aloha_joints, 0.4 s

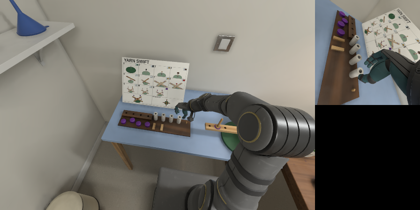R joints 14 17 19 120 51 26 -89, 461 113 90, 0 0 -100, 65 76 0, 32, tips 13 17 104, 18 62 105, 3 62 105. Torso joints 514. Base. Camera 15 172 682, 64 11 -76, 17 -99 0
[0.243, 0.288, 0.338, 2.099, 0.892, 0.462, -1.559, 0.40, 0.013, 0.017, 0.104, 0.018, 0.062, 0.105, 0.003, 0.062, 0.105, 0.514, 0.000, 0.000, 0.000]

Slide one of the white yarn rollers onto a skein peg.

[0.289, 0.391, 0.389, 2.111, 0.994, 0.375, -1.714, 0.41, 0.013, 0.017, 0.104, 0.018, 0.061, 0.105, 0.003, 0.062, 0.105, 0.514, 0.000, 0.000, 0.000]
